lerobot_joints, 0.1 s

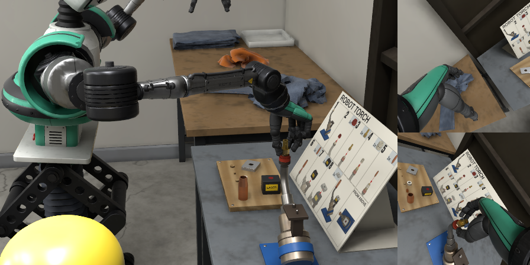R joints 121 68 -117 100 104 -49 -9, 538 -273 252, -1 0 -100, 81 59 -1, 27, tips 15 26 125, 24 68 125, 6 67 125, -10 40 66, -22 39 60. L joints 66 74 -13 107 79 -105 20, 433 401 463, 0 0 -100, -100 0 0, 96, tips 15 12 123, 21 -106 124, 4 -106 125, -13 -107 122, -28 -104 102. Torso joints 267. Base. Camera 243 -1446 777, 7 92 -38, 100 -9 -2
{"right_j1.pos": 120.7, "right_j2.pos": 68.2, "right_j3.pos": -116.7, "right_j4.pos": 100.3, "right_j5.pos": 103.7, "right_j6.pos": -49.0, "right_j7.pos": -8.8, "right_grip.pos": 28, "right_thumb_x.pos": 14.9, "right_thumb_y.pos": 26.0, "right_thumb_z.pos": 124.5, "right_index_x.pos": 23.8, "right_index_y.pos": 67.7, "right_index_z.pos": 125.0, "right_middle_x.pos": 6.1, "right_middle_y.pos": 67.3, "right_middle_z.pos": 125.1, "right_ring_x.pos": -9.8, "right_ring_y.pos": 40.0, "right_ring_z.pos": 65.6, "right_little_x.pos": -21.7, "right_little_y.pos": 39.4, "right_little_z.pos": 59.6, "left_j1.pos": 66.2, "left_j2.pos": 73.7, "left_j3.pos": -12.8, "left_j4.pos": 106.7, "left_j5.pos": 78.8, "left_j6.pos": -104.9, "left_j7.pos": 20.4, "left_grip.pos": 100, "left_thumb_x.pos": 15.0, "left_thumb_y.pos": 12.0, "left_thumb_z.pos": 123.1, "left_index_x.pos": 21.1, "left_index_y.pos": -105.7, "left_index_z.pos": 124.2, "left_middle_x.pos": 4.0, "left_middle_y.pos": -106.2, "left_middle_z.pos": 125.3, "left_ring_x.pos": -12.5, "left_ring_y.pos": -106.9, "left_ring_z.pos": 121.5, "left_little_x.pos": -28.1, "left_little_y.pos": -104.4, "left_little_z.pos": 102.2, "t1.pos": 267.4, "forward.pos": 0.0, "left.pos": 0.0, "turn_left.pos": 0.0}

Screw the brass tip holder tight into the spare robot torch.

{"right_j1.pos": 107.1, "right_j2.pos": 64.0, "right_j3.pos": -101.5, "right_j4.pos": 87.2, "right_j5.pos": 121.0, "right_j6.pos": -61.8, "right_j7.pos": -45.8, "right_grip.pos": 27, "right_thumb_x.pos": 15.1, "right_thumb_y.pos": 26.0, "right_thumb_z.pos": 124.6, "right_index_x.pos": 23.8, "right_index_y.pos": 67.9, "right_index_z.pos": 125.5, "right_middle_x.pos": 6.1, "right_middle_y.pos": 67.0, "right_middle_z.pos": 125.0, "right_ring_x.pos": -9.8, "right_ring_y.pos": 40.1, "right_ring_z.pos": 65.4, "right_little_x.pos": -21.3, "right_little_y.pos": 39.4, "right_little_z.pos": 58.9, "left_j1.pos": 66.6, "left_j2.pos": 73.4, "left_j3.pos": -12.9, "left_j4.pos": 106.5, "left_j5.pos": 78.5, "left_j6.pos": -105.2, "left_j7.pos": 20.3, "left_grip.pos": 100, "left_thumb_x.pos": 15.0, "left_thumb_y.pos": 12.0, "left_thumb_z.pos": 123.1, "left_index_x.pos": 21.1, "left_index_y.pos": -105.7, "left_index_z.pos": 124.2, "left_middle_x.pos": 4.0, "left_middle_y.pos": -106.2, "left_middle_z.pos": 125.3, "left_ring_x.pos": -12.5, "left_ring_y.pos": -106.9, "left_ring_z.pos": 121.5, "left_little_x.pos": -28.1, "left_little_y.pos": -104.4, "left_little_z.pos": 102.2, "t1.pos": 266.6, "forward.pos": 0.1, "left.pos": 0.2, "turn_left.pos": 0.0}
